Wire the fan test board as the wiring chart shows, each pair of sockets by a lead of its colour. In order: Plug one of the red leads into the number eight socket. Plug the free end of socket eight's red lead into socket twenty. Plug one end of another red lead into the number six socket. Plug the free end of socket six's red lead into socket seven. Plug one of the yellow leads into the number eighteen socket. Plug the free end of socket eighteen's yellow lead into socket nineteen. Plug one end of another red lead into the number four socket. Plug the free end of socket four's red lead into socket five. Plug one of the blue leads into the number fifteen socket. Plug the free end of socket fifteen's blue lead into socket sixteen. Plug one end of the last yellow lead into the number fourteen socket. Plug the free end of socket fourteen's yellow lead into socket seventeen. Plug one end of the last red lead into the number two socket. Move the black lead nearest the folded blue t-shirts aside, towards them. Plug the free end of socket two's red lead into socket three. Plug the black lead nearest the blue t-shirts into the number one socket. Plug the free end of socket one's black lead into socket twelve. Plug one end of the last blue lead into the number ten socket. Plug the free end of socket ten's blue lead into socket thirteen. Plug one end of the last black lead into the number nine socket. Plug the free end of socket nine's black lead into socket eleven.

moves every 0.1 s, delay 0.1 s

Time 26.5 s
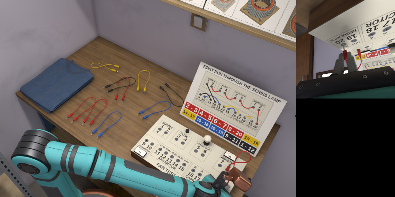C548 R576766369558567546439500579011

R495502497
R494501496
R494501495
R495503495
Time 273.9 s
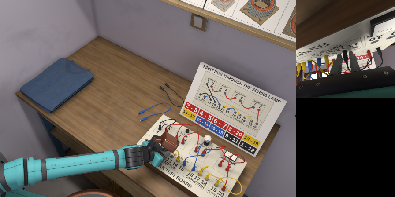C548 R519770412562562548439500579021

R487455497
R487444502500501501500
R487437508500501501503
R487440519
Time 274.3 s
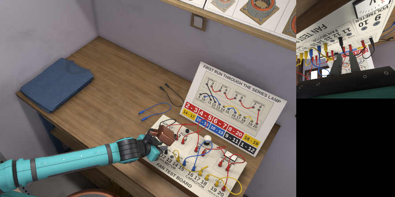C548 R514753412562563547439500579024

R487449532500501500500
R486461543
R487474551
R486483555501501500500
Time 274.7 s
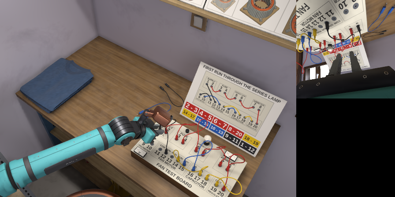C548 R510739422562563546440500580024

R486492560501501500503
R486497563
R485502566
R485506568500500500500
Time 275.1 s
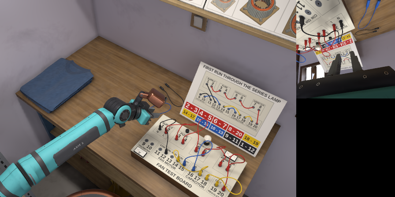C548 R505736445563563545441500581027

R485512568500501500500
R485517567500501501500
R486521559499501504500
R487525548496500507500
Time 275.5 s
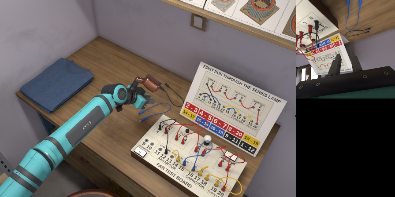C548 R502740464564563544443501582027

R490524532492500512500
R492521520489500516500
R493518511487500519500
R493517508486500520500
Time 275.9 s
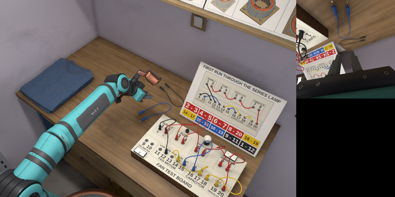C548 R498749476552577536443500582027

R493517506486500520500
R493517505486500520500
R492517504486500520500
R492517503486500520500
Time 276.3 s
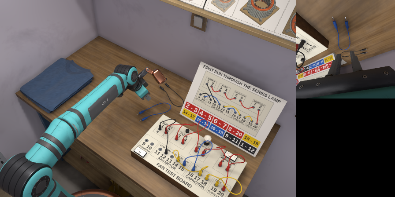C548 R496755478533592523443500582027

R493517502486500520500
R493517501486500520500
R493516500486500520500
R493516500486500520500
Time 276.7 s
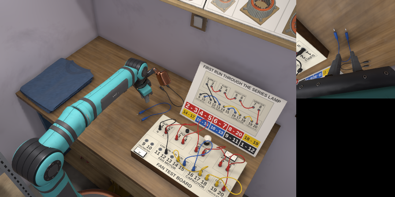C548 R494760479513599509443500582027

R494515499486500520500
R494516500486500520500
R493515500486500519500
R493515499486500519500
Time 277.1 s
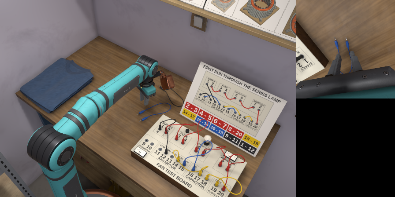C548 R492767479488599492444500583027

R493514499486500520500
R494515499486500520500
R494517501487501517500
R495519501490500514500
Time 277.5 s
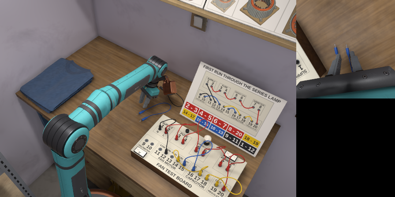C548 R490772479466591477444500583027

R496515501493500509500
hold
hold
hold
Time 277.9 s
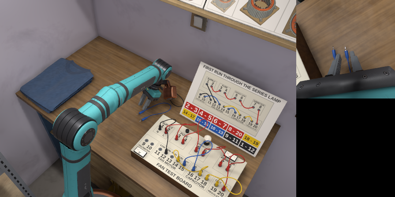C548 R489776480459587472444500583027

R499499499
hold
hold
hold
R498499499
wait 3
R499508499
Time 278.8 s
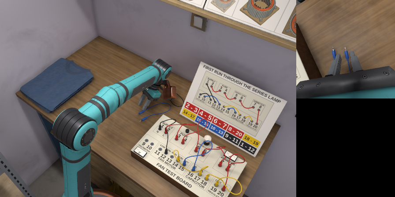C548 R489776480459587472444500583027

R499516499
R499521499
R499520499
R499517499
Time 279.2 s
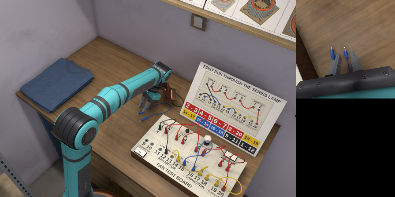C548 R489781480459587472444500583027

R499514499
R499508499
hold
R499500499
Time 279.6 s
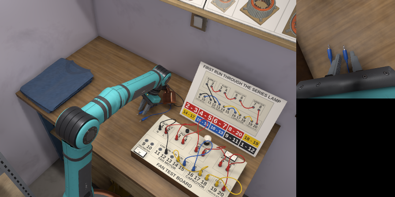C548 R489786480459587472444500583027

hold
R499499499500500500473
hold
hold
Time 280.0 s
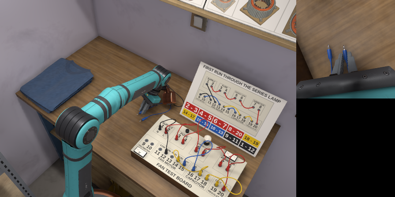C548 R489786480459587472444500583010

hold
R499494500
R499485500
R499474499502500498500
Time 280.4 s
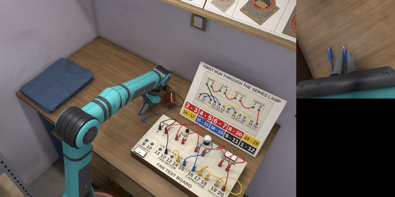C548 R489785480459587472444500583010

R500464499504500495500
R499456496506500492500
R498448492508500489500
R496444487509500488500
